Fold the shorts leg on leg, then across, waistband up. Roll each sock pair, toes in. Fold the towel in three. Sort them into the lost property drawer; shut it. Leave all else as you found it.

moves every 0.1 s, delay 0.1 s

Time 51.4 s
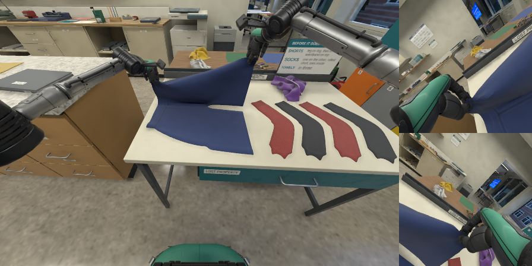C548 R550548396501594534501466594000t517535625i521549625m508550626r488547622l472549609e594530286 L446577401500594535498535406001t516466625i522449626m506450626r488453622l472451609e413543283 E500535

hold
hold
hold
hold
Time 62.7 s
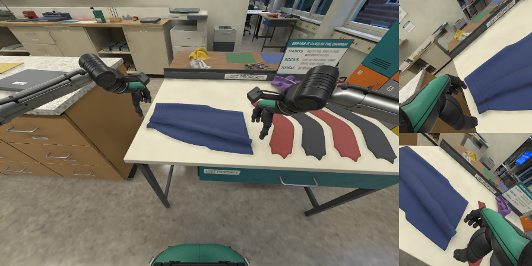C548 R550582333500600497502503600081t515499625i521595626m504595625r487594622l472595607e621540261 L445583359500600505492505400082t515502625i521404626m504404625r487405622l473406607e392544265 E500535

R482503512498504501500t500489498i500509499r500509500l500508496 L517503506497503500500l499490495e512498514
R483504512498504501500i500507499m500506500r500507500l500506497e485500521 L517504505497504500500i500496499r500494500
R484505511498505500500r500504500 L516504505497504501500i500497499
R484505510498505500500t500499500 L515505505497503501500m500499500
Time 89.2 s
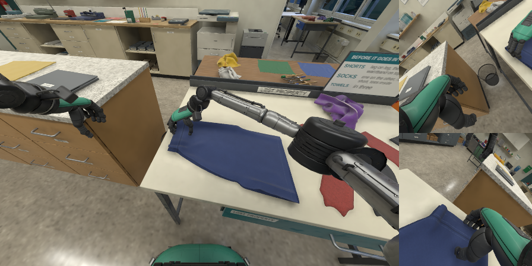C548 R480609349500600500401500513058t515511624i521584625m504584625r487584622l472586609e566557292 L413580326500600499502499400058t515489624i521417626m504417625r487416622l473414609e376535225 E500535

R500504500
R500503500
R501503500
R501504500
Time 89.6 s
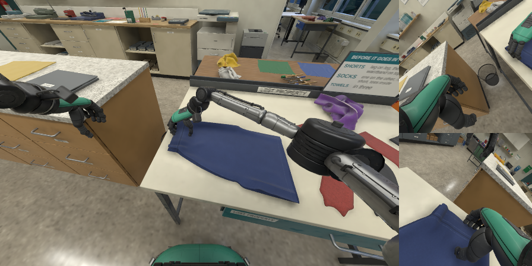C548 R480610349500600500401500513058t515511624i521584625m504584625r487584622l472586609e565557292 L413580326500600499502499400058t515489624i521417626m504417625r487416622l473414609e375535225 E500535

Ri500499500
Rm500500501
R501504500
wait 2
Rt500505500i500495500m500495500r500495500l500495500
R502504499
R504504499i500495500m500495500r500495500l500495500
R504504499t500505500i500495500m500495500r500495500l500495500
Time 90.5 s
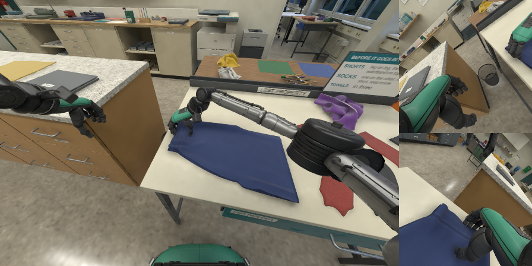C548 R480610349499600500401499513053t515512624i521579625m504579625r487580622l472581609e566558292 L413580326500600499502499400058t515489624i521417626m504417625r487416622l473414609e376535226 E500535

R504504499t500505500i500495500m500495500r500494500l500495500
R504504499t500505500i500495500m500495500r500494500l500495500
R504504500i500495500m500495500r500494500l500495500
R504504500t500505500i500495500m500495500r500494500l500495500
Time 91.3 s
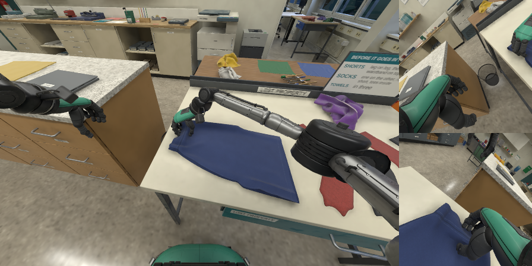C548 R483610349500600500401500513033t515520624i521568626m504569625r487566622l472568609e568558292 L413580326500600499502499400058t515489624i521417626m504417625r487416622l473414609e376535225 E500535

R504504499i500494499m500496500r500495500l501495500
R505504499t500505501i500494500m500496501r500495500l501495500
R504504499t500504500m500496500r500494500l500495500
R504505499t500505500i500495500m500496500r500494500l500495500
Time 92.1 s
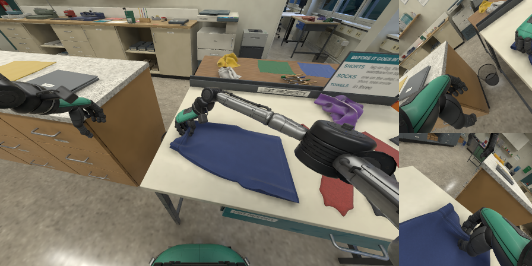C548 R485610349499600501401499513016t515528625i521559627m504559625r487553622l472556609e570558291 L413580326500600499502499400058t515489624i521417626m504417625r487416622l473414609e376535226 E500535

R506505499t501503499m500495500r500494500l500494500
Rm500494500
R504505500m500493499r501497499
Rm500493499
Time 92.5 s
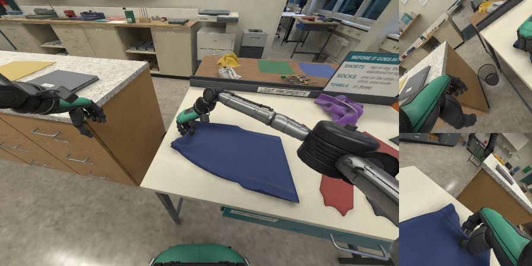C548 R486610349499600501401499513013t515527625i521558626m504554626r487548622l472549609e571558291 L413580326500600499502499400058t515489624i521417626m504417625r487416622l473414609e376535226 E500535

Rt501511498i500495498m501497498r501500499l500501500
Rt502525492i499487495m501494496
R503504499t504537485i499481492m501491495
R502504499t505538482i498480491m501489494
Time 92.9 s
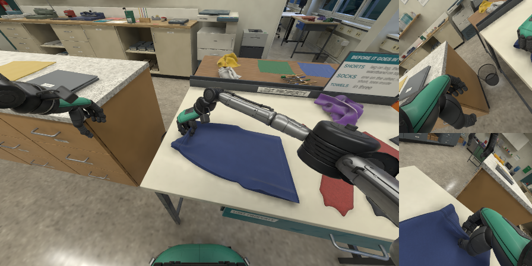C548 R486610349499600501401499513007t515532624i521555625m504552625r488548621l472550609e572558291 L413580326500600499502499400058t515489624i521417626m504417625r487416622l473414609e376535225 E500535

Ri497481491
Rr500498500l500499500
Rt504536483i495481491m500488494
Rm500487494
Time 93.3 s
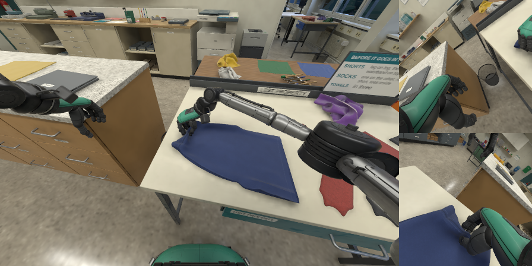C548 R486610349499600501401499513004t515535623i522555625m505553626r488549622l472549610e572558291 L413580326500600499502499400058t515489624i521417626m504417625r487416622l473414609e375535226 E500535

Ri498479491
R501500500
R502500500t505536482i498478490m501486493
R503498500
R504493500t506536482m503486493
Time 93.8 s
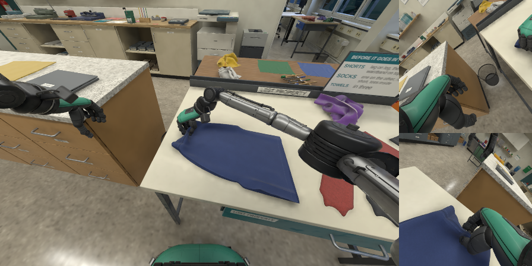C548 R486609348500600500401499513004t514535623i520555626m501552626r487548622l472549610e572558291 L413580326500600499502499400058t515489624i521417626m504417625r487416622l473414609e376535225 E500535

R505487500t506537482i499477489
R506483499m503486493
R507481499m500485493
R508482499499501500500
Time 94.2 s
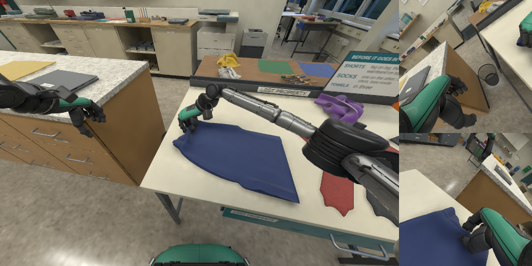C548 R489604348500600500401500513004t515535624i521555626m507553627r487548622l472549610e575556291 L413580326500600499502499400058t515489624i521417626m504417625r487416622l473414609e376535225 E500535

R508483499499500501500
R509483498500500502500
R510483498500500502500
R511484498500500503500
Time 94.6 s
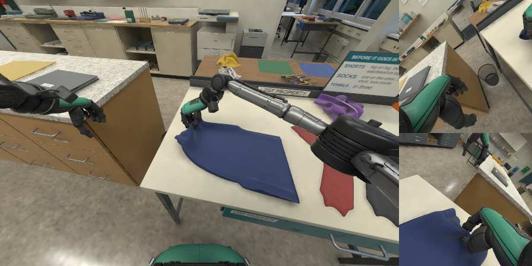C548 R492597348498600500401498513004t515535624i521555626m507553627r487548622l472549609e579554290 L413580326500600499502499400058t515489624i521417626m504417625r487416622l473414609e376535225 E500535

R512484498500500503500
R513485498500500502500
R513486498500500502500e514494496
R512488498500500502500
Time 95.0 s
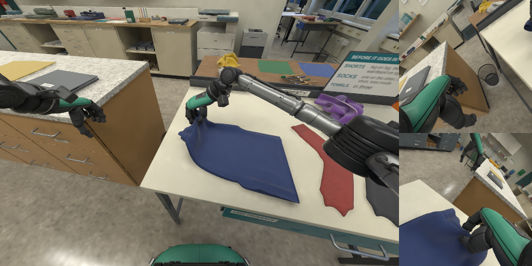C548 R497591347494600500401494513004t515535624i521555626m507553627r487548622l472549609e585553289 L413580326500600499502499400058t515489624i521417626m504417625r487416622l473414609e375535225 E500535

R510491498500500502500
R507493498
R505496499
hold
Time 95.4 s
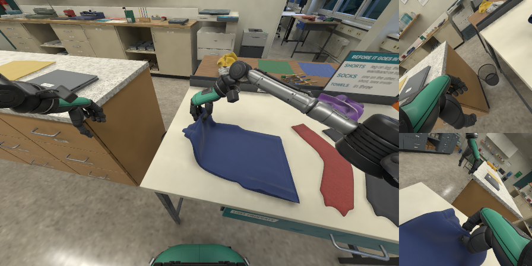C548 R500588346492600500401492513004t515536624i521555626m507553627r487548622l472549609e588552288 L413580326500600499502499400058t515489624i521417626m504417625r487416622l473414609e375535225 E500535

hold
hold
R500499499
R503497499500500501500
R506494499
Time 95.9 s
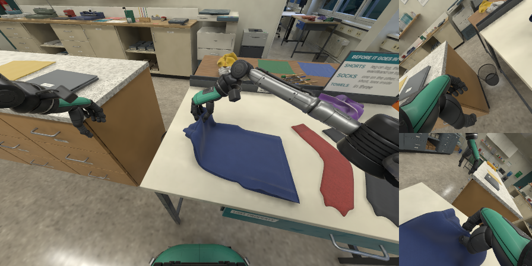C548 R501587346492600500401492513004t516536624i521555626m507553627r487548622l472549609e588552287 L413580326500600499502499400058t515489624i521417626m504417625r487416622l473414609e376535225 E500535

R509491498501501502500
R512488497501501503500
R516487497501501504500
R519486496501500504500
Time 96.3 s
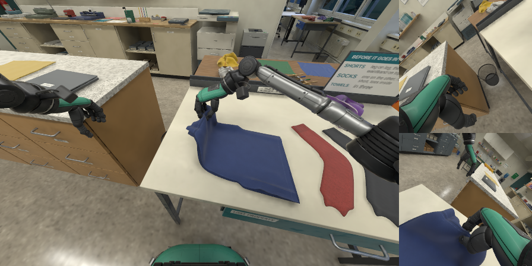C548 R505583346488599501402488514004t515536624i521555626m507554627r487548622l472549609e592551286 L413580326500600499502499400058t515489624i521417626m504417625r487416622l473414609e376535225 E500535

R520486496501500504500m498484492
R520488496501500504500
R520491496501501504500
R521494496500501504500
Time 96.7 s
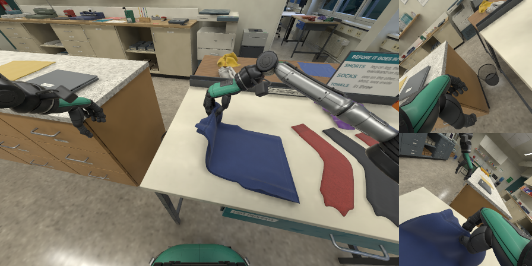C548 R513578344482598503403482514004t515536624i521555626m507554627r487548622l472549609e599552281 L413580326500600499502499400058t515489624i521417626m504417625r487416622l473414609e375535225 E500535

R521495496500500505500
R522497496501500505500e516501485
R523497496501500506500i498476489e517500484
R524497495501500506500
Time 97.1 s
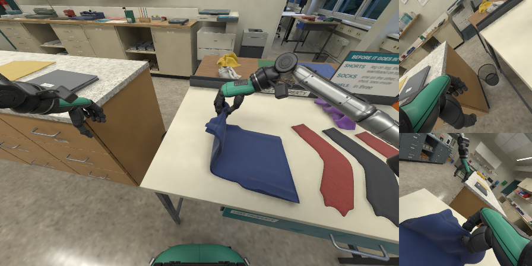C548 R523577343474597504405474515004t515536624i521555626m507554628r487548622l472549609e608553274 L413580326500600499502499400058t515489624i521417626m504417625r487416622l473414609e376535225 E500535

R524499495500500505500
R523499496500500505500
R522499496501500505500
R522501496501500505500
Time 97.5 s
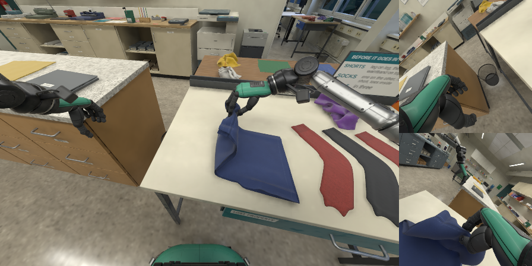C548 R532576342467594505407467514004t515536624i521555626m507554628r487548622l472549609e613554268 L413580326500600499502499400058t515489624i521417626m504417625r487416622l473414609e375535225 E500535

R522503496501500505500
R522506496500500504500
R521508495500500504500
R521510496501500504500
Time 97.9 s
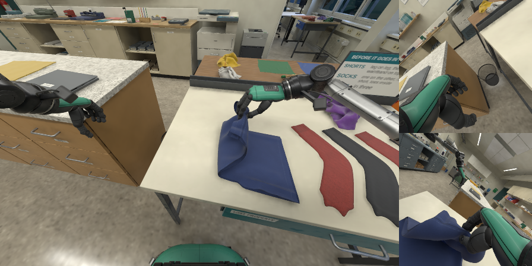C548 R541578340461592506409460514003t515536624i521555626m507554628r487548622l472549609e617555262 L413580326500600499502499400058t515489624i521417626m504417625r487416622l473414609e375535225 E500535

R521512496501500504500
R520512496500500504500
R520513496500500504500
R519512496501500504500e505500490
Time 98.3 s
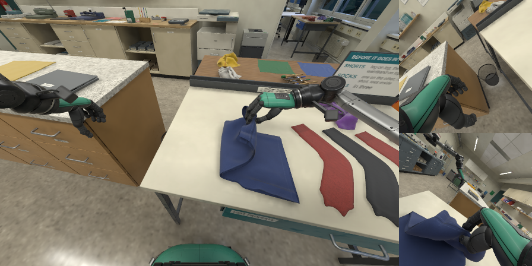C548 R549583339455589507412455514003t515536624i521555626m507554628r487548622l472549609e620557257 L413580326500600499502499400058t515489624i521417626m504417625r487416622l473414609e375535225 E500535

R519513496501499504500e505499490
R519512496500500504500
R518515496500500503500
R518514497501500503500
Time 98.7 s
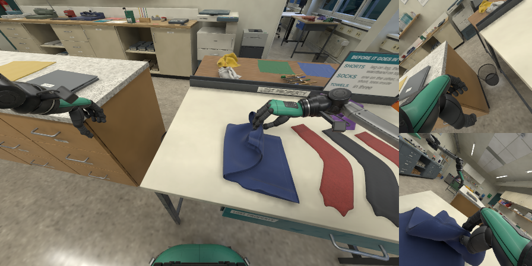C548 R556588338451587508414450513003t516536624i521555626m507554628r487548622l472549609e621557254 L413580326500600499502499400058t515489624i521417626m504417625r487416622l473414609e375535225 E500535

R517515496501500503500
R517515496500500504500
R516515497500500503500
R515516497500499503500
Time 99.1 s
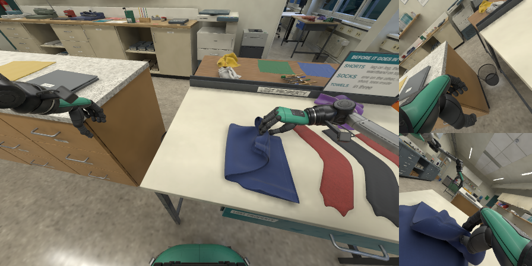C548 R564595337446584508417446513003t516537624i521555627m507554628r487548622l472549609e622559251 L413580326500600499502499400058t515489624i521417626m504417625r487416622l473414609e375535225 E500535

R514514497500500502500
R512513497500500502500
R509510498
R506507499501500501500
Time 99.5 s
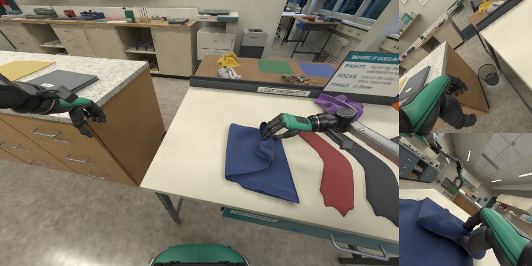C548 R569601336444582508419443512003t516537624i521556627m507554628r487548622l472549609e621561251 L413580326500600499502499400058t515489624i521417626m504417625r487416622l473414609e375535225 E500535

hold
R501501499
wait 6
Rt503531486i498480491m498486492r499502501l499503501
Rt500505500i500505501m498509500r498517504l495518503
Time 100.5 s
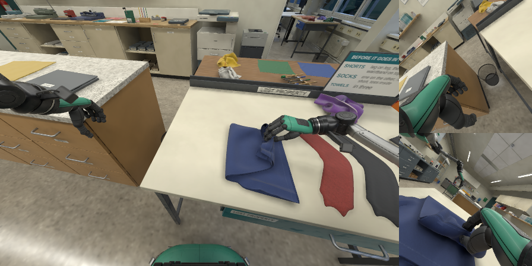C548 R569602336443582509419443512003t516537624i521556627m507554628r487548622l472549609e621562251 L413580326500600499502499400058t515489624i521417626m504417625r487416622l473414609e375535225 E500535

Rt500471503i499532502m498534501r497546502l496542499
Rt500451499i499546498m500545499r499547499l500547492
Rt500451496i498538496m500535497r501532497l504532491
Rt500475495i499521495m500518496r503515497
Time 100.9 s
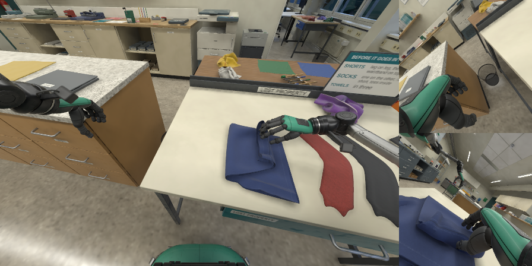C548 R569602336443582509419443512077t515501626i522594628m504593629r485595625l469594607e621562251 L413580326500600499502499400058t515489624i521417626m504417625r487416622l473414609e375535225 E500535

Rt500493498i500507498m500509497r502509497l502507496
Rt500501500m500505499
hold
Rt500501500
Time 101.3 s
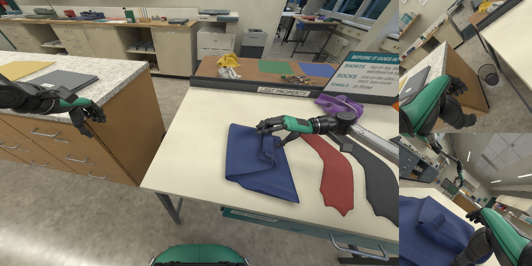C548 R569602336443582509419443512096t515488623i521606624m504606625r487607621l473603603e621562251 L413580326500600499502499400058t515489624i521417626m504417625r487416622l473414609e375535225 E500535

hold
Rl499502499
hold
hold
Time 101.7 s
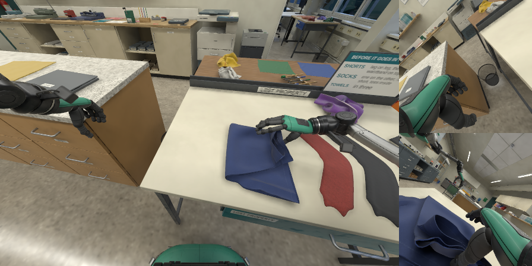C548 R569602336443582509419443512096t515488623i521606624m504607625r487607621l472604603e621562251 L413580326500600499502499400058t515489624i521417626m504417625r487416622l473414609e375535225 E500535

hold
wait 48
R500499500500500499500
R500498500499500498500
R499496500499500496500
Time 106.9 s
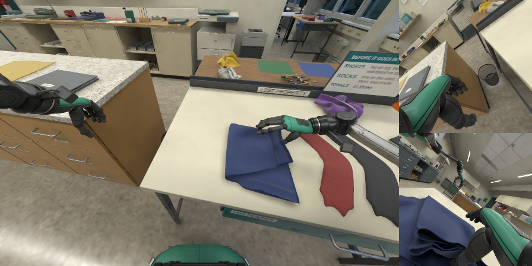C548 R569601336444582509418443512096t515488623i521606624m504607625r487607621l472605602e622561251 L413580326500600499502499400058t515489624i521417626m504417625r487416622l473414609e375535225 E500535

R499495500499500494500
R498494500499500492500
R498494500498499491500
R498495499498499491500
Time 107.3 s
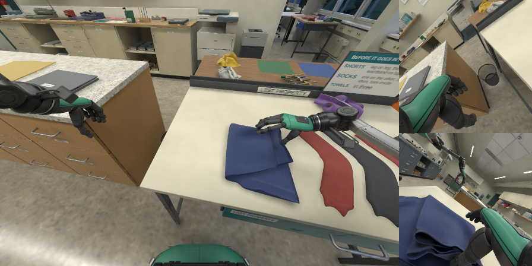C548 R569600336452587507414451513096t515488623i521606624m504607625r487607621l472605602e622559251 L413580326500600499502499400058t515489624i521417626m504417625r487416622l473414609e375535225 E500535

R498495499498500491500
R498497499498500490500
R498497500498500490500
R498498499498500491500
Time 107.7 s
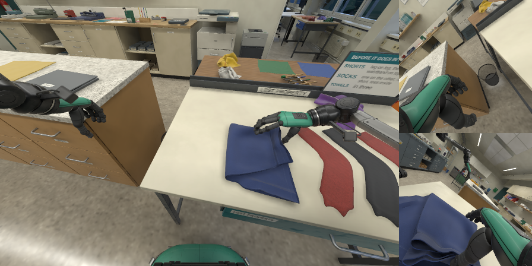C548 R569599335463593505408463514096t515488623i521606624m504607625r487607621l472605602e623557251 L413580326500600499502499400058t515489624i521417626m504417625r487416622l473414609e375535225 E500535

R498499499499500491500
R498500499499500491500
R498500498498500491500
R498500497498500491500
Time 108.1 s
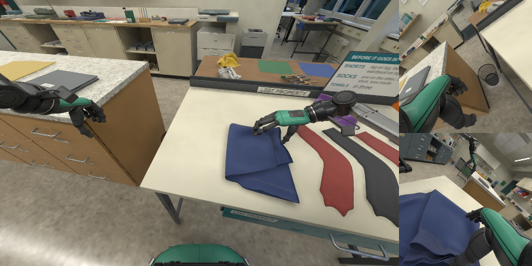C548 R569599335477597503404477515096t515488623i521606624m504607625r487607621l472605602e623554253 L413580326500600499502499400058t515489624i521417626m504417625r487416622l473414609e375535225 E500535

R498500498499500491500e501493502
R498500498499500491500
R498500498498500491500
R498501497498499491500
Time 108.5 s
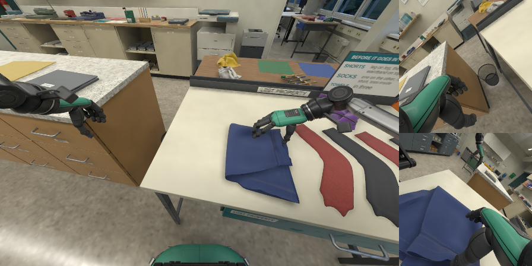C548 R568599334490600501402490515096t515488623i521606624m504607625r487607621l472605602e623552254 L413580326500600499502499400058t515489624i521417626m504417625r487416622l473414609e375535225 E500535

R498501498498500490500
R498502498498500490500
R498501498499500491500
R498502498499500491500
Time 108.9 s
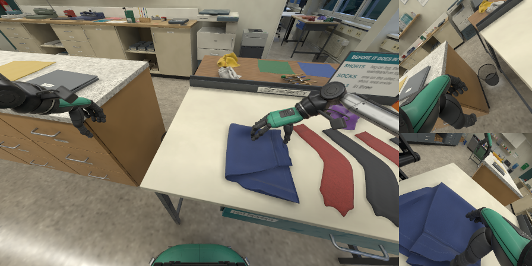C548 R568600333504600499401504515096t515488623i521606624m504607625r487607621l472605602e622552256 L413580326500600499502499400058t515489624i521417626m504417625r487416622l473414609e375535225 E500535

R498502499499500491500
R499503500498500493500
R499504500499500495500
R500507500
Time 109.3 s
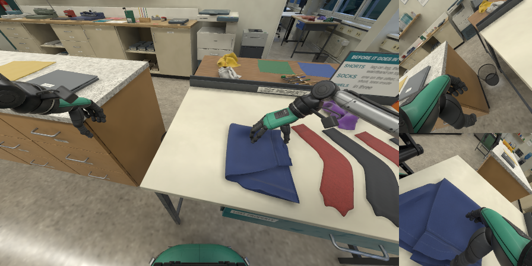C548 R568601333515599497402515515096t515488623i521606624m504607625r487607621l472605602e621552259 L413580326500600499502499400058t515489624i521417626m504417625r487416622l473414609e376535225 E500535

R500509499
R500508499
R500506500
hold
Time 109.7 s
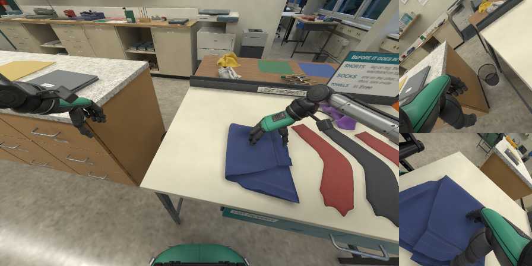C548 R568604332516599497403517515096t515488623i521606624m504607625r487607621l472605602e620553258 L413580326500600499502499400058t515489624i521417626m504417625r487416622l473414609e375535225 E500535

hold
hold
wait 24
R500493500t500504501i500499500m500499500r500498500l500499500 L502499499500501500500t500499500i500501500m500501500r500501500l500503500
R500485500500501500500t500513502i500494501m500493500r500492500l500495503 L505499498500502500500t500495500i500505500m500505500r500505500l500507500
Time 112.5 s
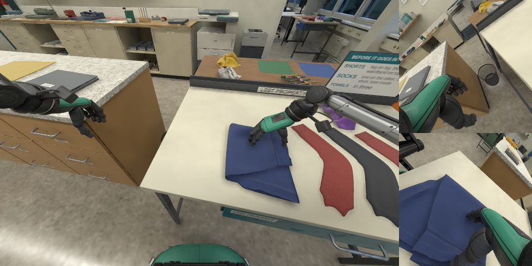C548 R568604333516599497402517515096t515489623i521605624m504606625r487607621l472604602e620553258 L413580326500600499502499400057t515489624i521417626m504417625r487416622l473415609e375535225 E500535

R500475500500503501500t500518502i500489501m500488500r500487500l500492504 L509499497501503500500m500505500
R500470500500504502500t500514501i500486501m500488500r500487500 L514499495501504500500t500495500i500505500m500505500r500505500l500504500
R501473500501506502500t500511500i500488500m500488500r500487500l501493503 L519499494500506500500t500496500i500504500m500504500r500504500
R502480502501509503500t500511500i500489500m500488500r500487500l500493503 L523499494500508500500t500492499i500505499m500503499
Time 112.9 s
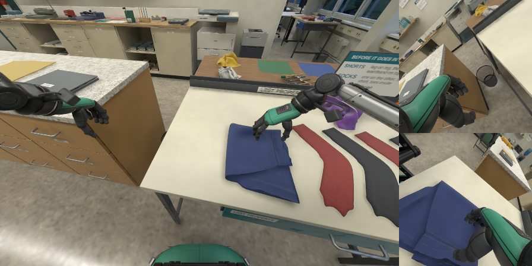C548 R568593333514599497403515520069t515507625i521590626m504592625r487590621l472595607e622550258 L419579324500600500496500400045t515483624i521423626m504423625r487422622l473421609e376535226 E500535

R505487505501512503500t500511500i500489500m500488500r500487500l500489503 L528500494500509500500t500499500i500502500m500502500
R507490508502514503500t500504500i500489500m500488500r500494500l500486501 L532500493500509500500t500494499i500504499m500503499
R510493510502514502500t500502500i500495500m500495500r500495500l500489500 L535501493500510500500t500502500i500499500m500500501
R512493512502514503500t500502500i500496500m500495500r500497500l500497500 L537501493500510500500m500499500
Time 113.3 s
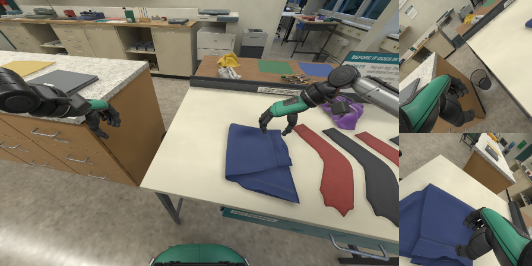C548 R570589336510599497408510538047t515516625i521577626m504578625r487579621l473579609e623548255 L431580322500600500483500402037t515478624i521427625m504426625r487424622l473421609e376536230 E500535

R513494515502514503500m500498500l500498500e503494497 L539501493500510500500
R513495516502514503500t500506499i500495499m500497499 L541501492500510499500
R513496516502514502500t501520496i500489498m500494499 L542501492500510499500
R512496515502514502500t500499500i500501500m499500500 L542501492500510500500
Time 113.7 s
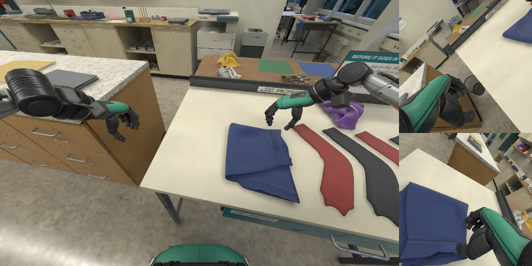C548 R575586342505600498417505556033t515525624i521571625m504574625r487576621l473578609e624546254 L448580319500600500469500405041t515481624i521425625m504424625r487424622l473421609e378539238 E500535

R511497515502514503500t500494501m500502501 L542501491500510500500e511505527
R509498514502514503500 L542502491500509500500e511504527
R505499513502513502500 L540501492500508500500
R503501511501511501500 L539502491500507500500
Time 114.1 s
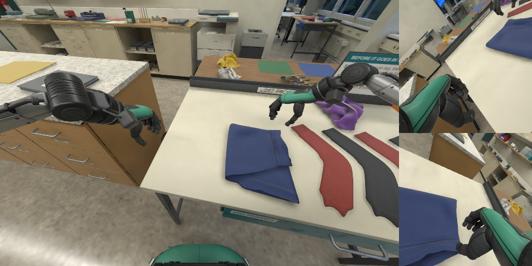C548 R579586348501600499430501571041t515519625i521575625m504575626r487576621l473577609e624547254 L465581316499600500457500410041t515481624i521425625m504424625r487424622l473421609e382542250 E500535

R502499511501509500500 L539501492500506499500
R501499510500509500500 L539502491500505500500
R501500509500509500500 L539502491500505500500
R501500509500508500500 L539502491500505500500
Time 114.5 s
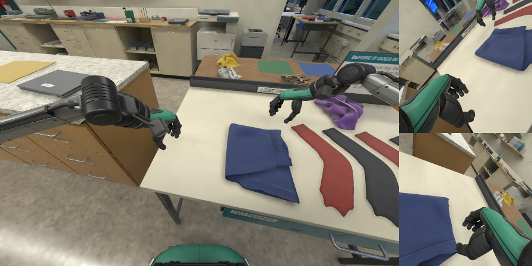C548 R579586353500600499440500580041t515519625i521575625m504575626r487576621l473577609e623547256 L482582313500600500450500414041t515481624i521425625m504424625r487424622l473421609e390545262 E500535

R501500509501508500500 L538502491500505500500e524503527
R501500510501508499500 L538502491500505500500
R501500509500508499500 L539503491500505500500
R501499509500508500500 L539503491500505499500
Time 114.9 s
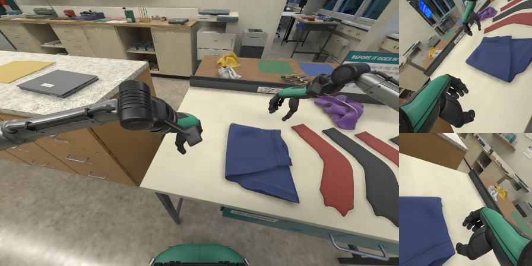C548 R580586357500600500450501586041t515519625i521575625m504575626r487576621l473577609e622547258 L498583310499600500444500417041t515481624i521425625m504424625r487424622l473421609e401547274 E500535

R501500508500508500500 L539503491500504499500
R501500508500508500500 L539502490500504500500
R501500508500508500500 L539503490500505500500e534501519
R501500508501508500500 L539503490501505500500e534500517
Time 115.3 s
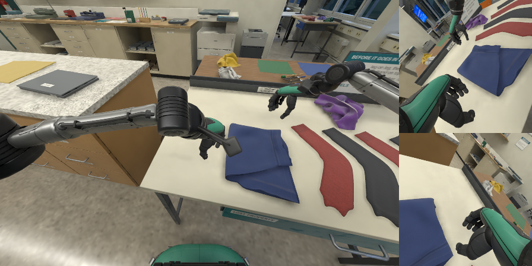C548 R580586360500600499460501592041t515519625i521575625m504575626r487576621l473577609e620548260 L514584307499600499438499421042t515481624i521425625m504424625r487424622l473421609e414549283 E500535

R500501507501508500500 L539503490501505499500e535502514
R499501507500508499500 L539504489500505499500e536503512
R500500507500509499500 L540503490500505500500e536501511
R500500506500508500500 L539503490500505500500
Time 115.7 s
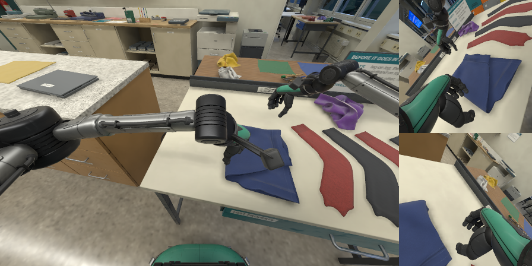C548 R580587363500600500471501596041t515519625i521575625m504575626r487576621l473577609e619548263 L531586303499600500433499426042t515481624i521425625m504424625r487424622l473421609e429549289 E500535

R500501505500507500500 L536503491500504499500
R499501504500506500500 L531503492501503499500
R499501503500505500500 L523502493501503499500
R500500502500504500500 L516501495
